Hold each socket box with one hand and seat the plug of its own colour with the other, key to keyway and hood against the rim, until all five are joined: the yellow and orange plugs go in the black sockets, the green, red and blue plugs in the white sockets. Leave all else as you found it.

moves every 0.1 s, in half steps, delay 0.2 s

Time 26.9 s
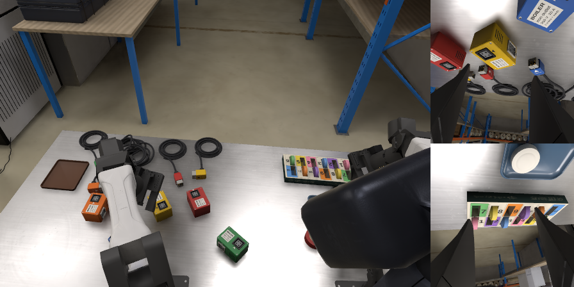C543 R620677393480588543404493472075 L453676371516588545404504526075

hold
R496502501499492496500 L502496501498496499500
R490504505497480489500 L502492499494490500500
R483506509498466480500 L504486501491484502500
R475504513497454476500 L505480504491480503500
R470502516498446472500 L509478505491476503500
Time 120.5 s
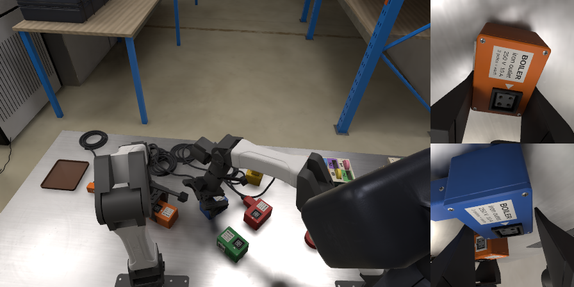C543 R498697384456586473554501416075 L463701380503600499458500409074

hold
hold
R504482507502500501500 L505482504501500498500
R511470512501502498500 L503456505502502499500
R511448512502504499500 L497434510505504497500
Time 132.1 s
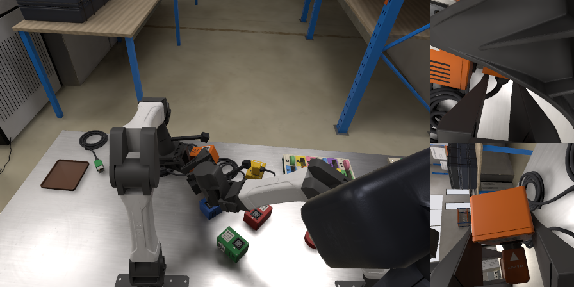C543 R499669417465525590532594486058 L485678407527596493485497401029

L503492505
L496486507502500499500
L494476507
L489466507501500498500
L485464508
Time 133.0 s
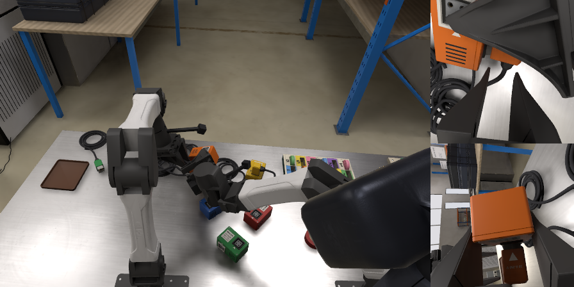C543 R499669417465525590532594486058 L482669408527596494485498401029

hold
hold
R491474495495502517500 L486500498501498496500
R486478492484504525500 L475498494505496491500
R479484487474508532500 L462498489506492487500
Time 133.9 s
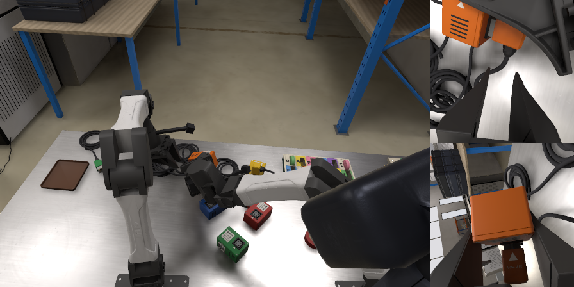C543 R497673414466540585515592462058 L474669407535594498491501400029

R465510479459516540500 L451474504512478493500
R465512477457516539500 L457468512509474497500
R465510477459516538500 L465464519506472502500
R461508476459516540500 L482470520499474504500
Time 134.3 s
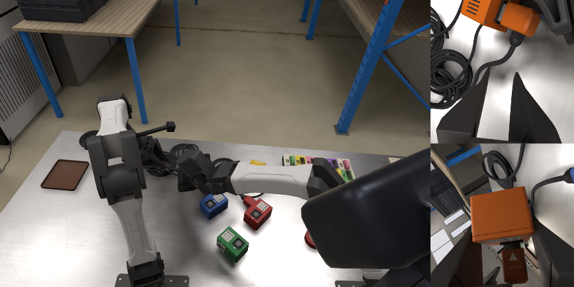C543 R491677409462558572487574434058 L463666407540591509507507400029

R461508476459518540500 L496480513491476502480
R459510475459520538500 L504498495484478499500
R458512473459520538500 L512510481478480496500
R455514470459518538500 L520520468476484491500
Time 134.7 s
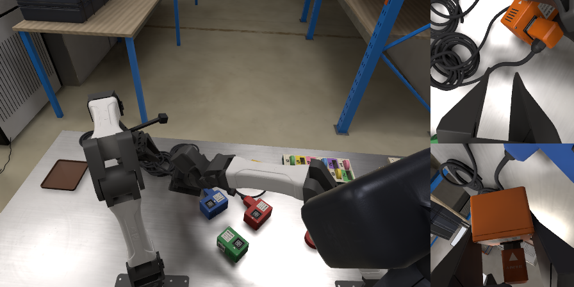C543 R486683403456568559467549419058 L461663409539592511521503402014

R453516467457518537500 L525522459474486488500
R450520471461518534500 L526520456475488486500
R454526474464514531500 L524518453477488487500
R461526482474510525500 L522518454478490489500
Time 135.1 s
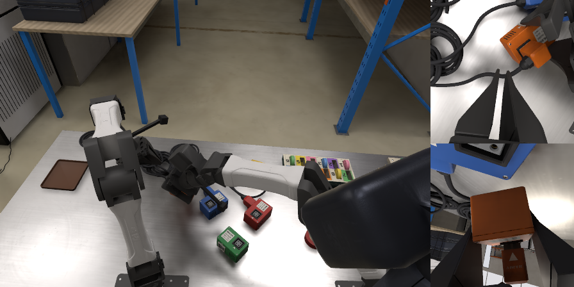C543 R479689395448573544450515415058 L463668404543590501532485406009

R468522495485508521500 L520516460480492490500
R479520502493506515500 L516510469486492492500
R484518506 L514504475490494493500
R488510507
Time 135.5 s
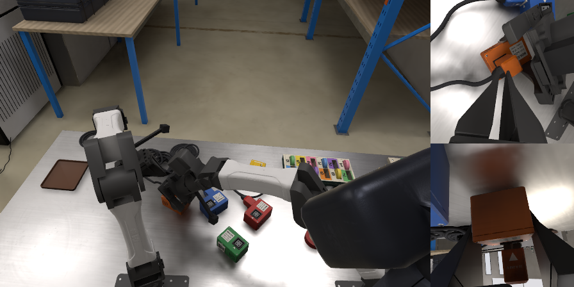C543 R474696390443574535444496417058 L467673397549587491535471411009

R489508507 L505496491
hold
hold
L506514493499498502500
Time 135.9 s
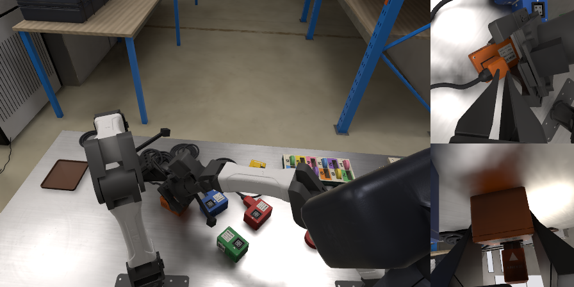C543 R473697390441573535444495418058 L468674395551586489536467413009

L511532491500498506500
L509534492500498508500
L506528495500500506500
L490538497499502510500
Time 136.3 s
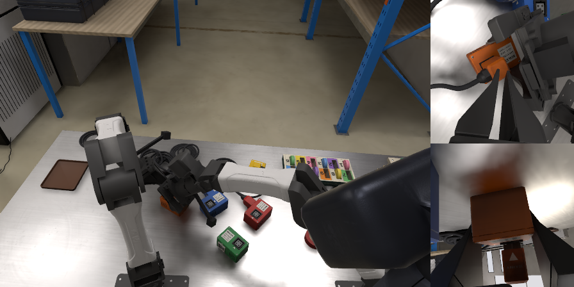C543 R473697390441573535444495418058 L469678394549586488537467413009

L476556495496504520500
L465574492491506529500
L450592487489506538500
L436610483484508545500
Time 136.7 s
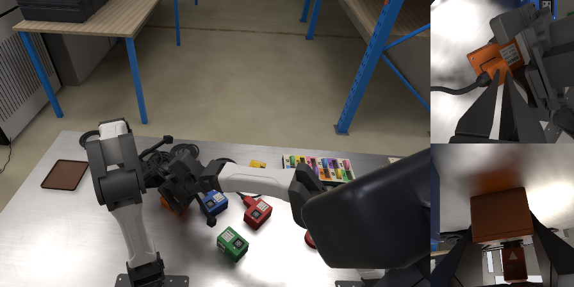C543 R473697390442573535444495418058 L468681394547587489538468413008

L420628480481510555500
L405644476477512564500
L392656476476514572500
L390654477476514574500
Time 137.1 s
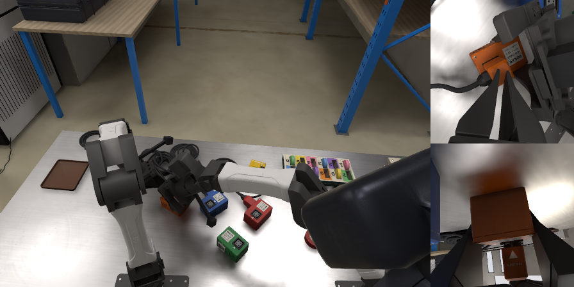C543 R473697390442573535444495418058 L467682394545589489539469413008

L389648479
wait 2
L405630482482510561500
L423610485485508552500
L441594487485508542500
R490506505498500506517 L455578489487504530500
L472558489490504520500
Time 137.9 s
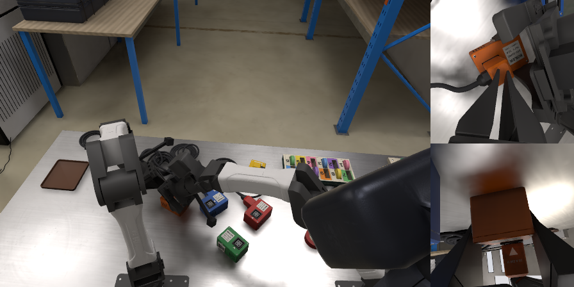C543 R473697390442573535444495418058 L468682394544589489538470413008

L488538492493502510500
R492506506 L498520493495500503500
R494506505499502504500 L507506498497500497500
R507498498498502499500 L503502511
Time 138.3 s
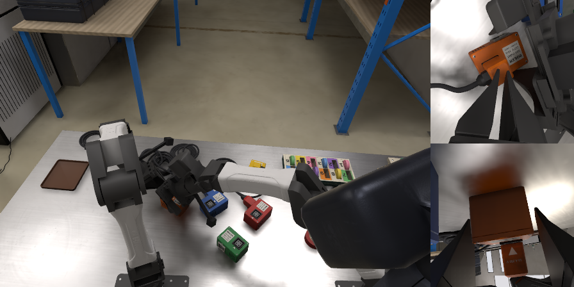C543 R473697390441572535444494417075 L468681394546588489538469413009

R517484491499500496500 L497500524495500503500
R524468488 L495488544498500501500
R524450490 L496476555500500500500
R519438493 L498472556501500496500
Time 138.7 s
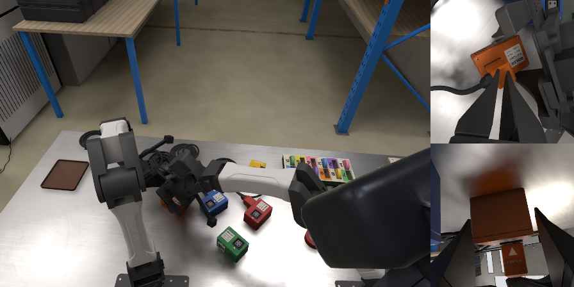C543 R475696389443575534444495417075 L468680399547587488538468413009

R514438496 L503476547
R511450493 L503482539499498496500
R510464495 L505488533
R509472498 L504494520
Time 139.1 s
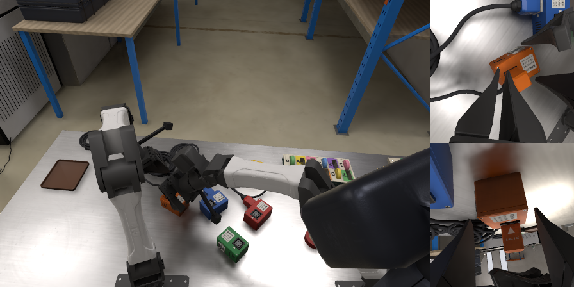C543 R477689388442574535444495417075 L468675407548587490538469413009

hold
hold
hold
R514478488499502498500 L484504510508508502500
R526478475493502494500 L461508520519518508500
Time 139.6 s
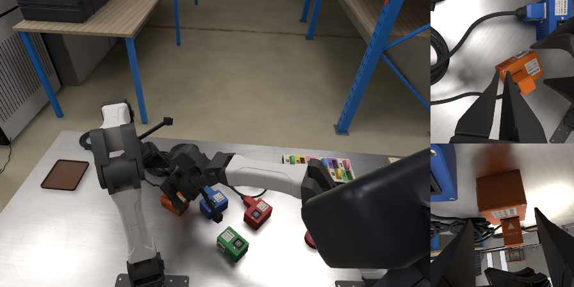C543 R478688388443574534444495417075 L467675409548587490538469413009

R540468464490504493500 L442514526529530515500
R547458454488504490500 L428518531534538519500
R553454447487504488500 L419522532535542521500
R556458446487506488500 L416524531535542523500
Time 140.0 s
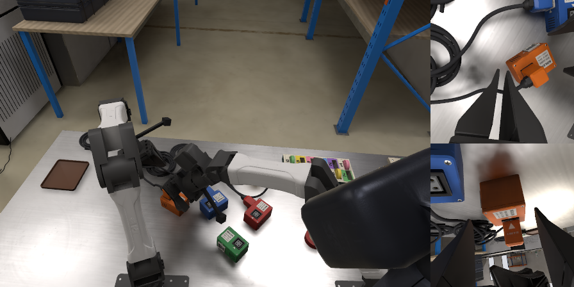C543 R483686384446578532442493419075 L460676413541591496526484405009

R560464445487506488500 L412526528532542526500
R562468446487506488500 L410526527529544528500
R562474446487508488500 L407528526527544529500
R563478444488508486500 L407528524524544530533
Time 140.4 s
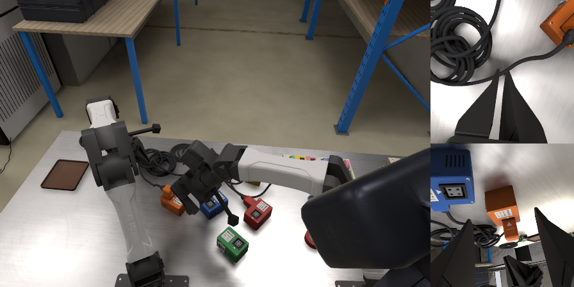C543 R493680374454585526439492421075 L445680418528596507497509400009

R563486442488508484500 L407528524521544534500
R563494444488508484500 L407528526519544535500
R564504448488508484500 L407530526516544536500
R563512450491508483500 L406530528514544538500
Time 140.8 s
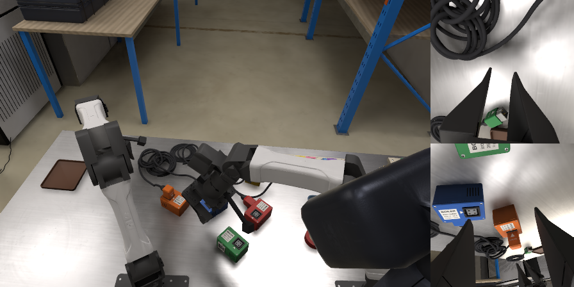C543 R504678364464591521435491425075 L428684422512598517463520409042

R561518449491510481500 L403528530511542539500
R559520449493510481500 L403524531509542540500
R556520454494508484500 L410520529507538538500
R549518461496506486500 L423516527505532533500
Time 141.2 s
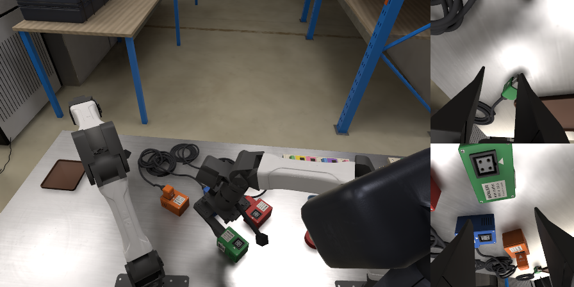C543 R515682355476596515430494429075 L412688427494597525433515427042

R540512470497506489500 L437514521502524528500
R532506478498504491500 L451510517502516521500
R520500487 L468508509500508513500
R514496494501502498500
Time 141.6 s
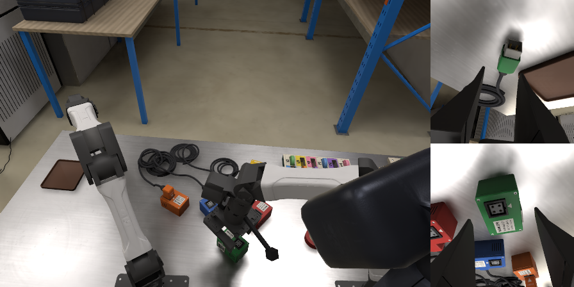C543 R522686348485598512427498432075 L399690431481593530418502443042

R509494497
hold
L488510505
L491524503500500500500
L491538502
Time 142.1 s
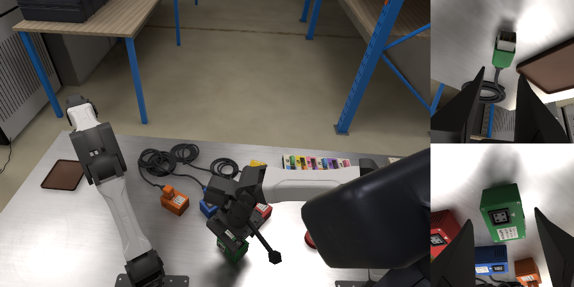C543 R524687347486598512427498432075 L398691432479593531416500445042

L493550502501500498500
L495558503
L494554505
L495546503499502498500
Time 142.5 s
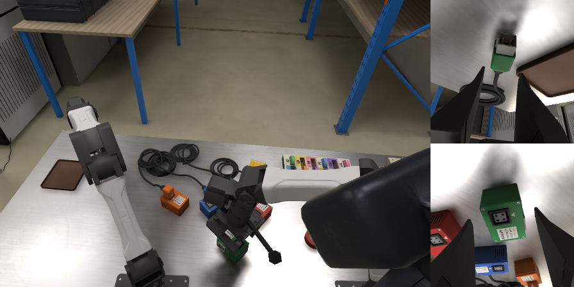C543 R524687347486598512427498432075 L397695433479592532416500445042

L496538501
L498532501
L498528499499500498500
hold
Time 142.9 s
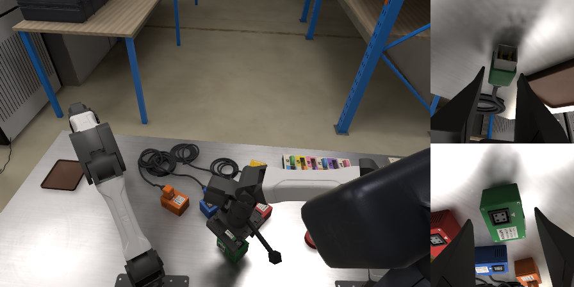C543 R524687347486598512427498432075 L396700434479592533416500445042

L501520498
L501520498499500498460
hold
hold
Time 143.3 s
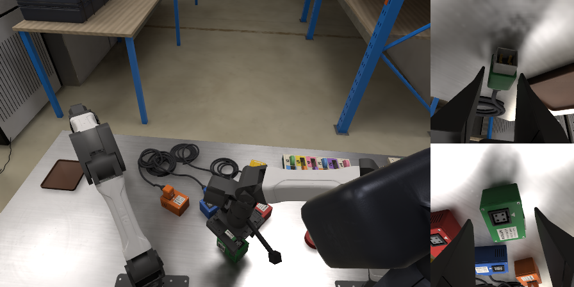C543 R524687347486598512427498432075 L396701434479592533416500445042

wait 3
L502482499502500499500
L509448498506498502500
L526428476504498501500
L538420455501496502500
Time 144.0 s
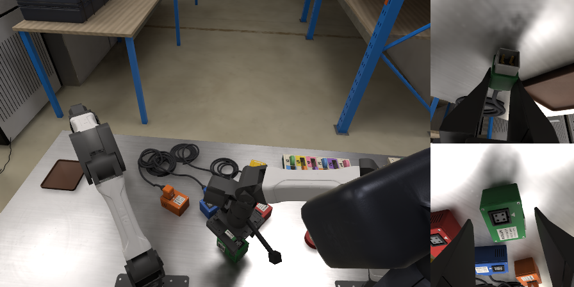C543 R524687347486598512427498432075 L397701434479592533416501446026

L555424441503496503500
L565438436505496504500
L570462425504496501500
L572480419502494501500
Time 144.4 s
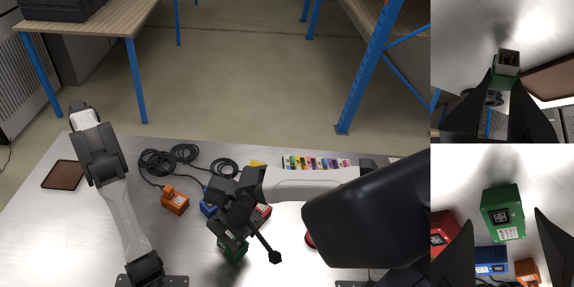C543 R524687347486598512427498432075 L405690425478592533417501444026

L571494415
L571500415499494502500
L568508414
L565516417502494501500
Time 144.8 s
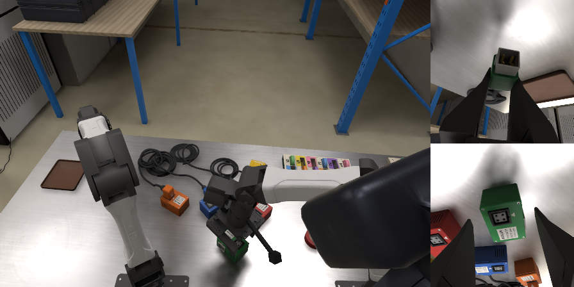C543 R524687347486598512427498432075 L419688408479592532419501441026

L558528419
L550536429501496502500
L538540444501496502500
L525540464
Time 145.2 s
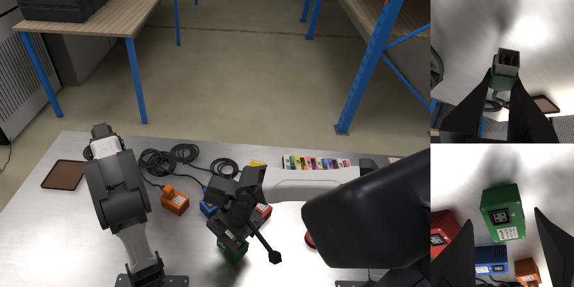C543 R524687347486598512427498432075 L431693392478593531421502439026

L513536479
L508530488499498502515
L504518493
L501508496498500499500
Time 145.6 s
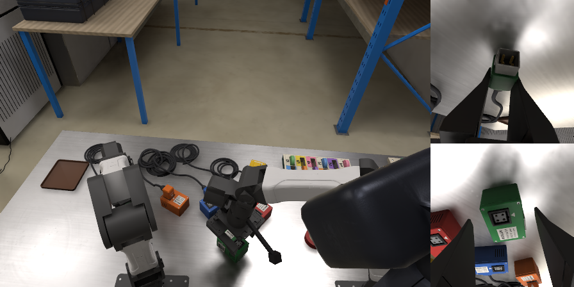C543 R524687347486598512427498432075 L435701385478593530422502438026

hold
hold
hold
R504506499 L501502498490502493500
R501516502 L500500500479506485500
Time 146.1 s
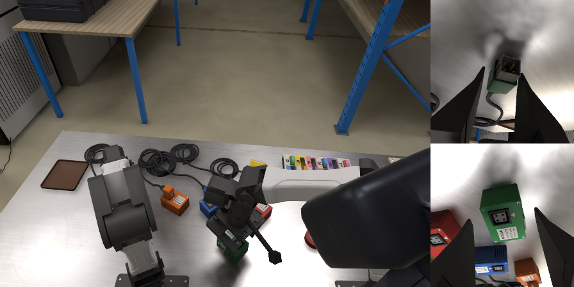C543 R524687347486598512427498432075 L436702385478593530422501438041

R498522501 L498500501473508479500
R498524501 L498498501471508479500
R501528504 L498500501471508479500
R501530504 L500500500469510478500
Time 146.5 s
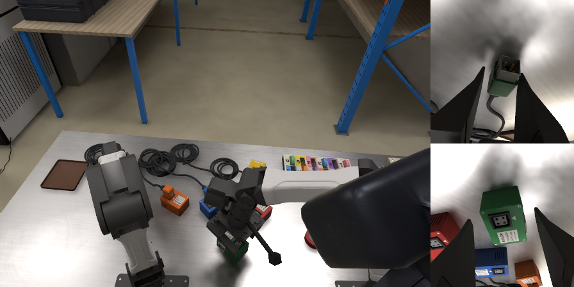C543 R523689347486598512427498432075 L436702384488598517420500440041

R499530504 L500502500468510476500
R498532506 L501502498468508476500
R500532506 L501500498469508478500
R502530507 L501500498469508478500
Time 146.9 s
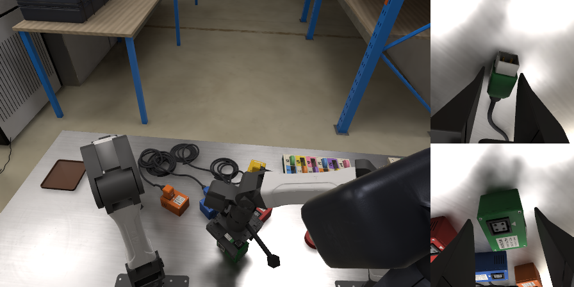C543 R523693348485598512426498432075 L436702384502600496416500446041

R502528507 L500500500473506479500
R502524507 L502500501478506483500
R502520507 L502500499483504487500
R505518506 L501500498488502490500
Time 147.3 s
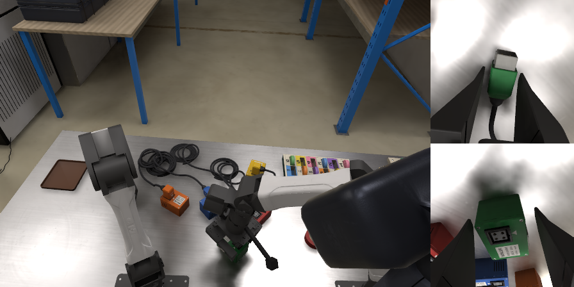C543 R523696348486598512426498432075 L436702384513596477414500450041

hold
L502502501
hold
R502514507501500498460 L502502501497500495460
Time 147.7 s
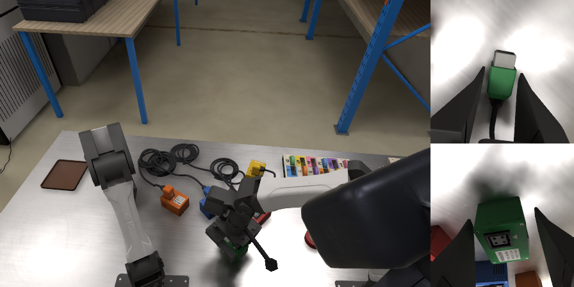C543 R523697348486598512426498433075 L436701384516594471413500451041

R502514507501500498460
R503512505501500496460
R503512505501500496490
R503512505501500498490
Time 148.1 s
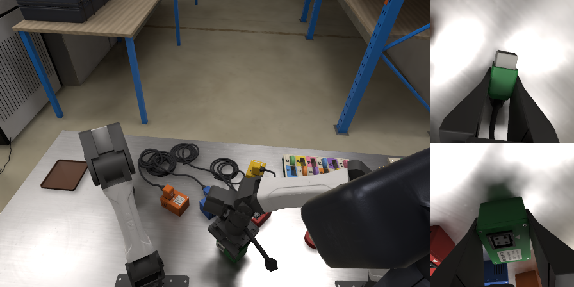C543 R523697348486598512426498433055 L436701384517594470413500451026

R503512505501500498490
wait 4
R495482503497502503500 L506480500501498498500
R487452500493506508500 L511460499504496501500
R477436499486512511500 L514446494507494506500
R465430500479518515500 L522438490509492511500
R454430501471522519500 L529438486514488515500
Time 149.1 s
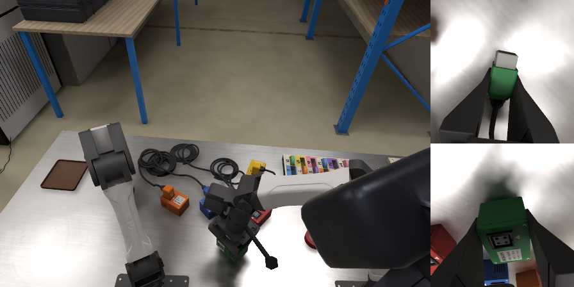C543 R522692347485599508424494435055 L437697384516595472414499449026

R449438502465526521500 L534444483518486518500
R450448500461528518500 L536450484521484519500
R454450501459526517500 L537456488526482518500
R451448502457526516500 L537458488528480517500
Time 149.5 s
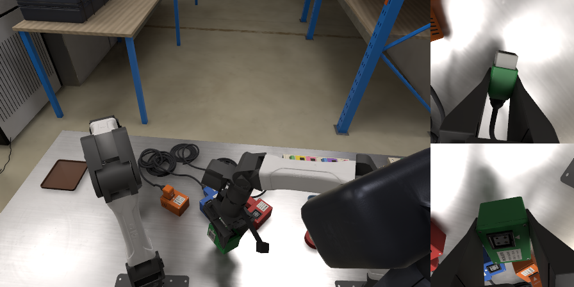C543 R513680347473596491417472452055 L442687382507599485419497441026

R450444506457526518500 L535458488529480515500
R447446509457526518500 L535458488530480513500
R448450512455524518500 L536458490530480511500
R445456517455522518500 L536458490531480509500
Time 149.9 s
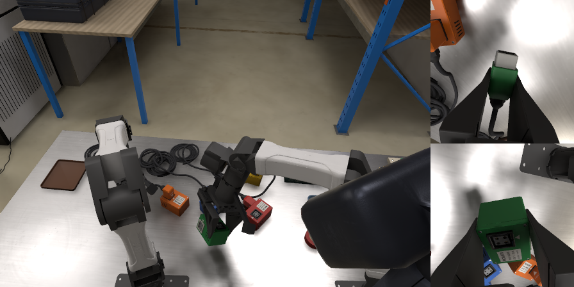C543 R503671349458585469415451480055 L450678380498600508429504429026

R444460521455520518500 L536458490531480507500
R445464523453518517500 L536460490532482505500
R447468524453516517500 L536464490530484503500
R450474527453516517500 L535472488527486500500
